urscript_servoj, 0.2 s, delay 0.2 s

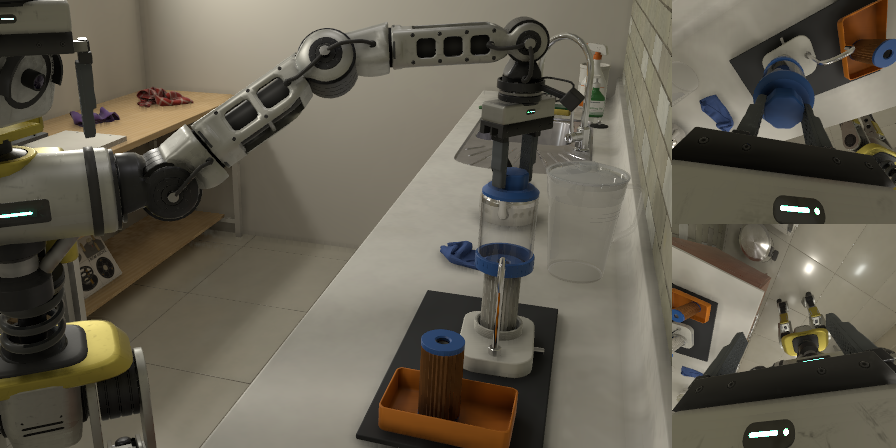R joints 153 -7 -111 52 155 -109 59, 337 53 477, 0 0 -100, 0 -100 0, 110. L joints -2 127 -49 39 -30 94 128, 181 734 309, 0 0 -100, 23 -97 0, 48. Torso joints 462. Base. Camera 1099 90 647, -87 33 -36, 36 93 0
servoj([2.6625, -0.1158, -1.9362, 0.9136, 2.7108, -1.9090, 1.0230]) # right
rq_move(0) # right
servoj([-0.0433, 2.2113, -0.8510, 0.6814, -0.5225, 1.6355, 2.2367]) # left
rq_move(143) # left
set_torso([0.462])
set_base([0.000, 0.000, 0.0000])

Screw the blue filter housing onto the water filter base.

servoj([2.6634, -0.1138, -1.9361, 0.9167, 2.7109, -1.9078, 1.0234]) # right
servoj([0.0488, 2.1817, -0.9543, 0.9208, -0.5497, 1.4066, 2.2991]) # left
rq_move(169) # left
